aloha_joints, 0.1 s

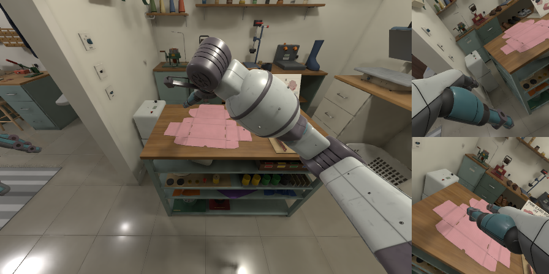R joints 97 23 -52 117 41 -113 64, 692 14 1064, 0 0 -100, 100 0 0, 58, tips 89 108 107, 47 181 115, 8 192 124. L joints 9 58 59 135 76 -99 16, 436 523 1067, 0 0 -100, -100 0 0, 107, tips 69 -21 152, 35 -146 146, 6 -151 151. Torso joints 402. Base. Head 0 40. Camera 233 0 1362, 77 0 -64, 0 -100 0
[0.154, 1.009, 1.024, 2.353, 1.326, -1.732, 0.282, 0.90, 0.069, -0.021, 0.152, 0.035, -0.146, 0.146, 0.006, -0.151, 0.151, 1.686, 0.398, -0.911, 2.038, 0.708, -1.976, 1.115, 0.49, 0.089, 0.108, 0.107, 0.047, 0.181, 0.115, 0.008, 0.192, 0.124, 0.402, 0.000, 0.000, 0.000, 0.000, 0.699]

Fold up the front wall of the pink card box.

[0.154, 1.009, 1.024, 2.353, 1.326, -1.732, 0.282, 0.48, 0.090, -0.106, 0.108, 0.046, -0.176, 0.121, 0.008, -0.190, 0.125, 1.686, 0.398, -0.911, 2.038, 0.708, -1.977, 1.115, 0.49, 0.089, 0.108, 0.107, 0.047, 0.181, 0.115, 0.007, 0.194, 0.121, 0.402, 0.000, 0.000, 0.000, 0.000, 0.699]
